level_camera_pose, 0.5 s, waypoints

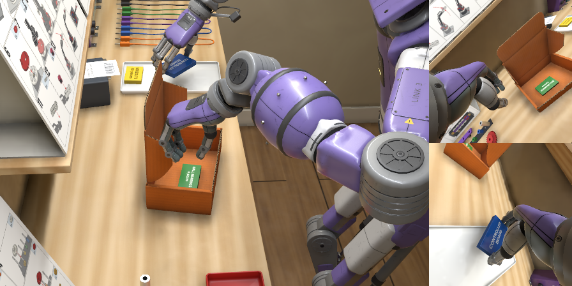R -76 837 1403, -27 95 16, -60 -4 -80, 88, tips 15 -4 124, 21 98 125, 4 99 125, -13 93 122. L -19 707 874, -2 100 1, 96 2 -27, 21, tips 15 -29 125, 21 -64 126, 4 -65 125, -13 -65 121. Base. Camera 909, 2 62 79, 100 -4 0
R481709601473595516440496420088t500500500i500500500m500500500r500500500 L495677468498600501596502473021t500500500i500500500m500500500r500500500 B500500500

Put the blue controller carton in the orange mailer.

R496701576470595508461496408074t500504501i500496501m500500501 Lm500500501r500499500
